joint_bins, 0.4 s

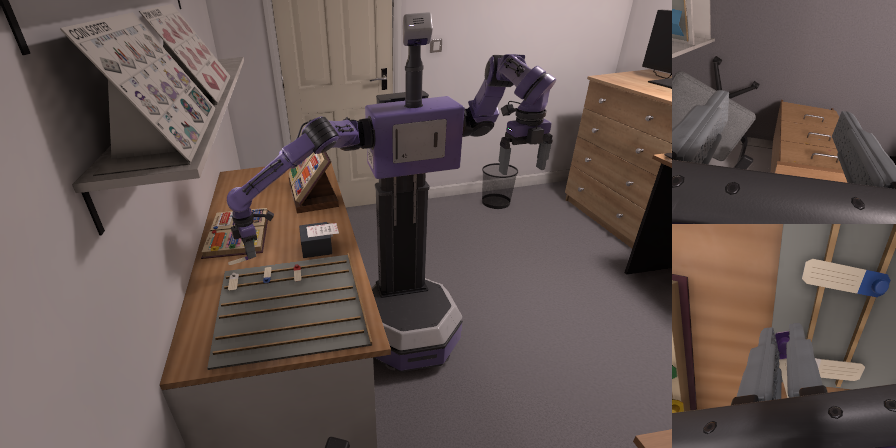R joints 114 21 -60 90 79 -64 -6, 315 -654 78, 0 0 -100, 95 31 0, 12. L joints 144 -4 15 54 30 -109 49, 589 139 410, 0 0 -100, 0 100 0, 94. Torso joints 739. Base. Camera 1563 -453 884, -86 7 -51, 13 99 -8

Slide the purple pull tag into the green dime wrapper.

125 132 123 128 135 123 227 27 128 128 128 129 128 129 128 255 128 128 128 128
